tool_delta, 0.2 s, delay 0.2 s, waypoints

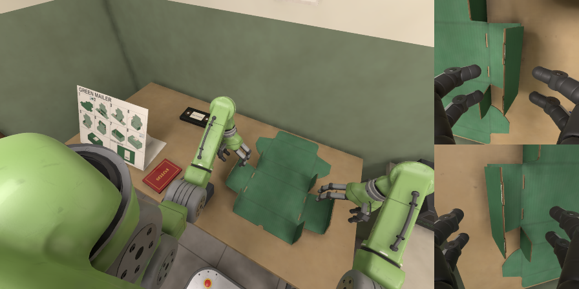R 416 648 262, -21 97 13, -83 -24 50, 108, tips 19 -62 147, 18 62 147, -18 62 147, -18 -62 147. L 71 648 457, 21 97 -12, -84 24 49, 59, tips 18 37 138, 18 -38 139, -18 -38 139, -18 38 139. Base. Camera 778, 0 77 64, 100 0 0

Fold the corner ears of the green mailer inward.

R499569515508500500502t500499500i500501500m500501500r500499500 L565475503494500501501t500500500i500500500m500500500r500500500 B500500500
